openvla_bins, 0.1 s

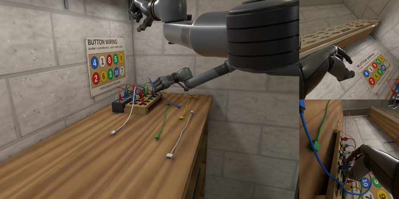R 27 -50 1267, -76 53 37, -49 -11 -86, 11, tips 14 27 123, 25 65 125, 6 45 65, -13 42 57. L -42 -278 772, -44 38 81, 33 91 -25, 12, tips 16 -27 124, 25 -66 125, 6 -44 75, -13 -40 67. Base. Camera 1226, -2 -96 -27

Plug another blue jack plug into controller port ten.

128 128 128 128 128 128 33 128 128 128 128 128 128 128 128 129 128 128 130 128 128 128 128 128 128 32 128 128 128 128 128 128 128 128 128 128 128 128 128 128 128
